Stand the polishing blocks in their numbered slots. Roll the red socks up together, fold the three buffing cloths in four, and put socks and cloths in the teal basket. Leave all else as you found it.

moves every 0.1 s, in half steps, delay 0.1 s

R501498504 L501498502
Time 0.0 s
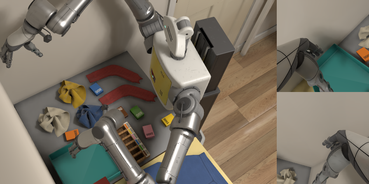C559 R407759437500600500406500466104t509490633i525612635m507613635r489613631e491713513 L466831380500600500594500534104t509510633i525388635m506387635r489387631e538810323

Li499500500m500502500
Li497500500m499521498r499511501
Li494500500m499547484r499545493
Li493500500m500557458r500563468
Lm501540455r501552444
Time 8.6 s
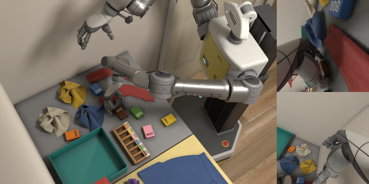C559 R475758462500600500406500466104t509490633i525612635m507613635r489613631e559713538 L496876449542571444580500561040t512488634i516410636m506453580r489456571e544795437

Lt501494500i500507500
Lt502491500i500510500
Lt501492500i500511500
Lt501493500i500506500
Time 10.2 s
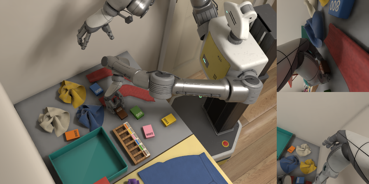C559 R475759462500600500406500466104t509490633i525612635m507613635r489613631e559713538 L496876449542571444580500561022t514477634i516426636m507453571r489455563e544794436

L506438494513500508500t500484497r500499498
L508420485517502513500t500484497m500499498
L512424473522500516500t500484497
L519444462527500518500t500484497
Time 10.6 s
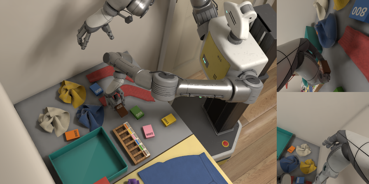C559 R475759462500600500406500466104t509490633i525612635m507613635r489613631e559713538 L496863448536579451580500560022t514477634i517426636m507452568r489454560e545785429

L523462450528500520500t500484497
L528470444528500520500t500485497
L529472442530500520500t500485497
L529474442530500520500t500485497i501515496
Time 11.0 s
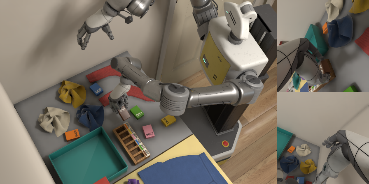C559 R475759462500600500406500466104t509490633i525612635m507613635r489613631e559713538 L500856439524592468581500559022t514477634i517426636m507452567r489454560e552774407

L528474440530500520500t501485497
L528476440530500520500t500485497
L528476440530500520500t501486497
L527476442528500520500t501486497i502514496
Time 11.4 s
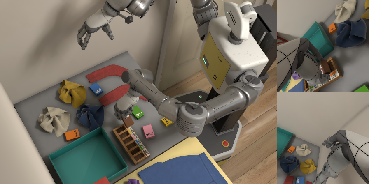C559 R475758462500600500406500466104t509490633i525612635m507613635r489613631e559713538 L505852427510599488581499559022t514477634i516426635m507452567r489454560e566770384

L529478442528500520500t501486497
L528484440528502520500t501486497
L530490439530502520500t501484497i502515496
L530496437530500520500t501484497
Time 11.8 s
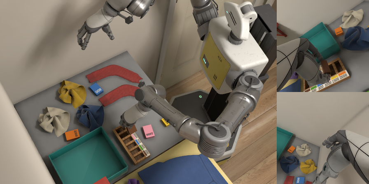C559 R475758462500600500406500466104t509490633i525612635m507613635r489613631e559713538 L510848416496600508582499558022t514477634i517426635m507452567r489454560e585771365

L530502437528500520500t501484497
L530504437528502520500t501484497
L531506437528502520500t501484497
L531506437530500521500t501484497
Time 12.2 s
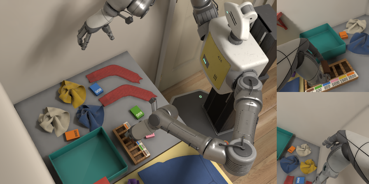C559 R475758462500600500406500466104t509490633i525612635m507613635r489613631e559713538 L515849403482594528582499557022t514477634i517426635m507452567r489454560e607776351

L530506437530500521500t501484496
L530508437530502520500t501484496
L527510442530502520500t501484497
L525512447530500520500t501484497
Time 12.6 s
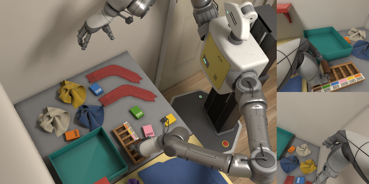C559 R475758462500600500406500466104t509490633i525612635m507613635r489613631e559713538 L521850391470583547583499556022t514477634i517426635m507452567r489454560e629781344

L520520459523500520500t501484497
L511530475515500514500t501484497
L506528492509500508500t501484497
L501514502t501484497
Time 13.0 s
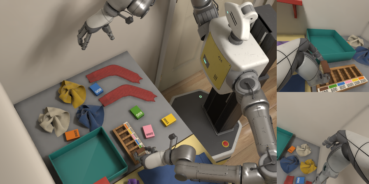C559 R475758462500600500406500466104t509490633i525612635m507613635r489613631e559713538 L523854383461571558583500555022t514477634i517426635m507452567r489454560e640785343

L501502504t501484497
Lt501484497
Lt501484497
Lt501484497
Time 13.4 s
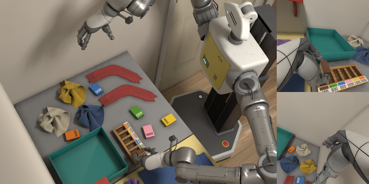C559 R475758462500600500406500466104t509490633i525612635m507613635r489613631e559713538 L524855383461571559583500555022t514477634i517426635m507452567r489454560e640786343

Lt501484497
L501498508t501484497
Lt501484497
L500496506t501484497
Lt501484497
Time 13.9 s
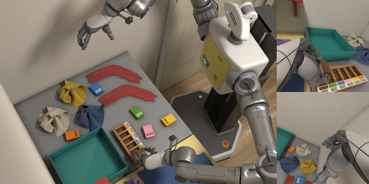C559 R475758462500600500406500466104t509490633i525612635m507613635r489613631e559713538 L524855384461571559583500555022t514477634i517426635m507452567r489454560e639786343

Lt501484497
Lt501484497
L501502504t501484497
L503504501t501484496
L503508501t501484496
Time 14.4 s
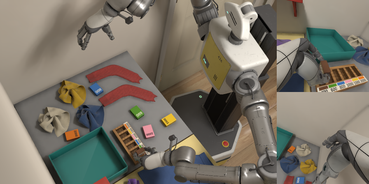C559 R475758462500600500406500466104t509490633i525612635m507613635r489613631e559713538 L523855384461571559583500555022t514477634i517426635m507452567r489454560e639786343

L503510501t501484497
L501512504t501484497
L501510504t501484497
L501510504t501484497e489500499
